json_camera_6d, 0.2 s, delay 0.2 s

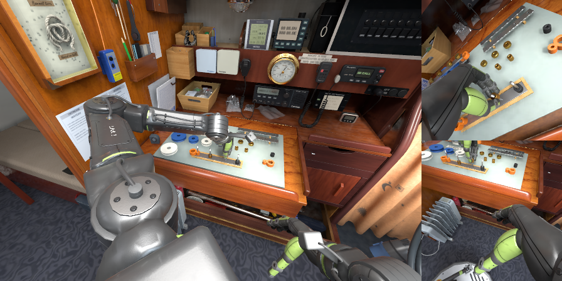R 154 262 421, -51 64 57, 29 -50 82, 96, tips 15 -12 123, 21 106 124, 4 106 125, -13 107 122, -28 104 102. L 64 55 694, 0 78 62, -31 59 -74, 6, tips 15 -36 124, 24 -57 125, 6 -57 125, -10 -43 56, -22 -42 51. Base. Head 59 38. Camera 530, 0 -78 -62
{"right": {"position": [0.154, 0.262, 0.421], "rotation": [-0.808, -0.585, -0.071, 0.289, -0.497, 0.818], "gripper": 0.096, "thumb": [0.015, -0.012, 0.123], "index": [0.021, 0.106, 0.124], "middle": [0.004, 0.106, 0.125], "ring": [-0.013, 0.107, 0.122], "little": [-0.028, 0.104, 0.102]}, "left": {"position": [0.064, 0.055, 0.694], "rotation": [0.951, 0.196, -0.239, -0.309, 0.593, -0.744], "gripper": 0.006, "thumb": [0.015, -0.036, 0.124], "index": [0.024, -0.057, 0.125], "middle": [0.006, -0.057, 0.125], "ring": [-0.010, -0.043, 0.056], "little": [-0.022, -0.042, 0.051]}, "base": [0.000, 0.000, 0.000], "head": [1.037, 0.672]}

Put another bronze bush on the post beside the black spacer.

{"right": {"position": [0.154, 0.262, 0.421], "rotation": [-0.807, -0.586, -0.071, 0.288, -0.497, 0.818], "gripper": 0.096, "thumb": [0.015, -0.012, 0.123], "index": [0.021, 0.106, 0.124], "middle": [0.004, 0.106, 0.125], "ring": [-0.013, 0.107, 0.122], "little": [-0.028, 0.104, 0.102]}, "left": {"position": [0.064, 0.073, 0.708], "rotation": [0.951, 0.195, -0.240, -0.309, 0.594, -0.743], "gripper": 0.000, "thumb": [0.018, -0.048, 0.121], "index": [0.023, -0.050, 0.123], "middle": [0.006, -0.052, 0.123], "ring": [-0.011, -0.043, 0.056], "little": [-0.021, -0.041, 0.051]}, "base": [0.000, 0.000, 0.000], "head": [1.037, 0.671]}
